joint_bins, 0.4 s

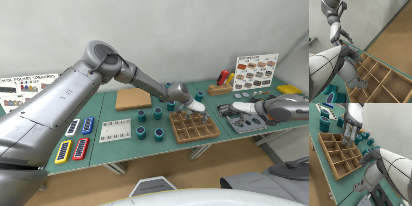R joints 22 117 -62 133 95 -8 -12, 402 -481 153, 0 0 -100, 82 57 0, 67, tips 12 9 134, 25 92 135, 7 93 135, -11 43 71. L joints 102 6 -116 81 -3 16 95, 433 -298 137, -3 -11 -99, 31 94 -12, 68, tips 12 -9 134, 26 -93 135, 7 -93 135, -11 -44 71. Torso joints 740. Base. Camera 133 -13 657, 66 -9 -74, -14 -99 0

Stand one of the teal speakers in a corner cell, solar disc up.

128 128 127 128 131 129 125 167 128 128 128 128 128 128 128 128 128 128 128 128 129 127 128 128 128 127 129 167 128 128 128 128 128 128 128 128 128 128 128 128 128 156 177 102
